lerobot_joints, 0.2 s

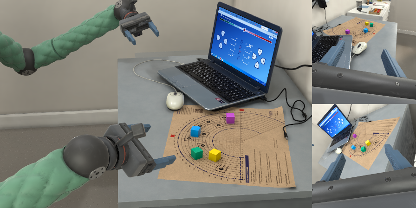R joints 9 66 -2 117 -83 38 -1, 738 -421 198, 70 65 -31, 52 -75 -41, 87. L joints 21 44 -2 107 109 -68 119, 749 331 180, 33 -92 -21, -93 -29 -21, 81. Torso joints 545. Camera 681 -1349 788, 5 88 -47, 100 -7 -2
{"right_j1.pos": 8.6, "right_j2.pos": 66.2, "right_j3.pos": -1.8, "right_j4.pos": 116.9, "right_j5.pos": -82.5, "right_j6.pos": 37.9, "right_j7.pos": -0.7, "right_grip.pos": 79, "left_j1.pos": 20.7, "left_j2.pos": 43.6, "left_j3.pos": -2.2, "left_j4.pos": 107.4, "left_j5.pos": 109.5, "left_j6.pos": -67.6, "left_j7.pos": 118.5, "left_grip.pos": 74, "t1.pos": 545.3}

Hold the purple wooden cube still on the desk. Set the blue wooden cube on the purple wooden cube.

{"right_j1.pos": 17.1, "right_j2.pos": 63.1, "right_j3.pos": -9.6, "right_j4.pos": 120.5, "right_j5.pos": -103.5, "right_j6.pos": 44.1, "right_j7.pos": 20.6, "right_grip.pos": 74, "left_j1.pos": 27.1, "left_j2.pos": 42.2, "left_j3.pos": -8.8, "left_j4.pos": 103.8, "left_j5.pos": 106.0, "left_j6.pos": -69.4, "left_j7.pos": 119.4, "left_grip.pos": 67, "t1.pos": 546.0}
